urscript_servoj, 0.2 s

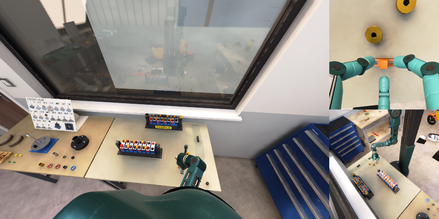R joints -2 -4 101 41 -84 99, 382 87 893, 8 3 -100, -15 -99 -4, 35, tips 0 -26 153, 22 13 152, -22 13 152. Torso joints 835. Base. Head 34 46. Camera 96 45 1731, 57 39 -72, 56 -83 0
servoj([-0.0356, -0.0779, 1.7571, 0.7166, -1.4665, 1.7339])
rq_move(195)
set_thumb([0.000, -0.026, 0.153])
set_index([0.022, 0.013, 0.152])
set_middle([-0.022, 0.013, 0.152])
set_torso([0.835])
set_base([0.000, 0.000, 0.0000])
set_head([0.5991, 0.8011])

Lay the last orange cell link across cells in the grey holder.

servoj([-0.0371, -0.0781, 1.7213, 0.7190, -1.4385, 1.7107])
set_thumb([0.000, -0.026, 0.152])
set_index([0.023, 0.012, 0.152])
set_base([0.000, 0.000, -0.0001])
